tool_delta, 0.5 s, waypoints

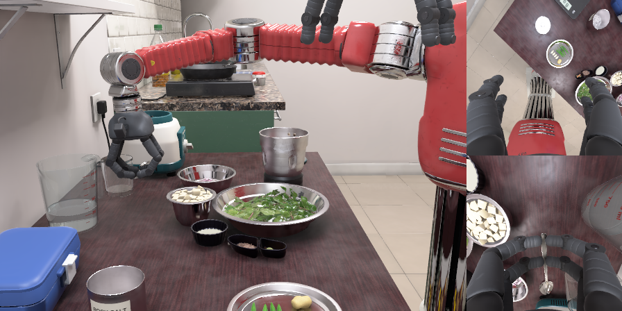R -214 314 975, 7 100 0, -100 7 3, 4, tips 18 -10 130, 18 9 131, -18 9 130, -18 -8 130. L 154 7 532, 0 100 0, -69 0 72, 126, tips 18 74 147, 18 -74 147, -18 -74 147, -18 74 147. Camera 406, 0 26 96, 100 1 0

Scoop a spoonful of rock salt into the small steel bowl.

R500500494500500500496t500502499i500494497m500496497r500503499 L500500500
